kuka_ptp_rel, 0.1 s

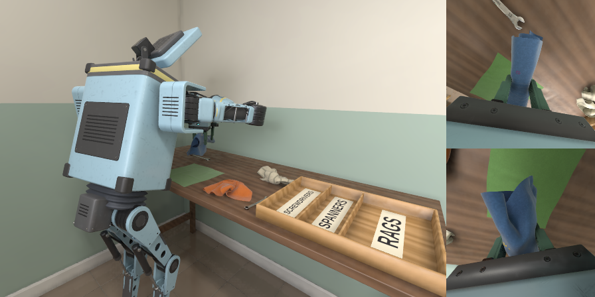R joints 102 35 -81 131 83 -96 82, 354 -109 1011, 11 3 -99, -21 98 1, 49. L joints 115 -4 -98 64 106 -87 -101, 490 -80 1010, -13 -3 -99, 21 -98 0, 35. Torso joints 467. Base. Camera -641 -739 1246, 87 43 -22, 45 -90 2

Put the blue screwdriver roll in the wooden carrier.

R: PTP_REL {A1 0.02, A2 -0.04, A3 0.00, A4 0.03, A5 0.01, A6 -0.02, A7 0.07}
R: GRIP(44.0)
L: PTP_REL {A1 0.02, A2 0.06, A3 0.01, A4 0.13, A5 -0.01, A6 0.02, A7 0.07}
L: GRIP(29.2)
SET_base({forward -0.2, left -1.2, turn_left -0.10})
